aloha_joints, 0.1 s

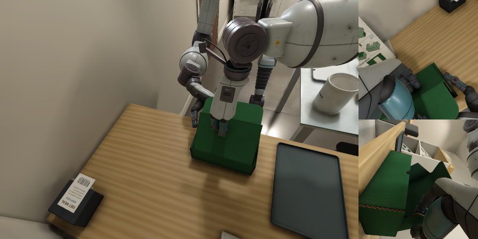R joints 6 13 -7 109 75 -30 -126, 674 -118 963, 98 3 -22, 3 96 29, 14, tips 21 35 153, 30 64 154, 6 76 152. L joints 81 24 -81 93 64 -88 67, 657 -43 1030, -40 0 -92, -92 0 40, 71, tips 21 -12 153, 30 -103 154, 6 -104 154. Torso joints 569. Base. Camera 1033 13 1500, -52 -32 -79, -37 92 -13
[1.419, 0.419, -1.418, 1.626, 1.111, -1.536, 1.176, 0.60, 0.021, -0.012, 0.153, 0.030, -0.103, 0.154, 0.006, -0.104, 0.154, 0.100, 0.229, -0.120, 1.897, 1.304, -0.522, -2.203, 0.12, 0.021, 0.035, 0.153, 0.030, 0.064, 0.154, 0.006, 0.076, 0.152, 0.569, 0.000, 0.000, 0.000]

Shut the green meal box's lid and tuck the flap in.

[1.418, 0.418, -1.418, 1.625, 1.113, -1.536, 1.175, 0.60, 0.021, -0.012, 0.153, 0.030, -0.103, 0.154, 0.006, -0.104, 0.154, 0.093, 0.247, -0.117, 1.907, 1.336, -0.533, -2.214, 0.33, 0.021, 0.025, 0.154, 0.030, 0.087, 0.155, 0.007, 0.089, 0.154, 0.568, 0.000, 0.000, 0.000]
